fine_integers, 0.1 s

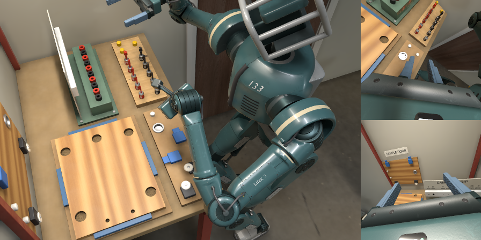R 417 -305 385, 98 21 -7, 21 -98 5, 110. L 339 -69 187, -1 -68 -73, -91 -30 29, 34. Base. Camera 576 644 1079, -21 -56 -80, -93 36 0
41669,-30545,38531,-22024,-2856,-20638,11000,33864,-6939,18666,20674,-13219,5154,3357,0,0,0

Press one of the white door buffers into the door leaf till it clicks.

41667,-30540,38532,-22016,-2864,-20633,11000,32137,-10290,15204,22967,-12528,5155,3357,-1,3,0
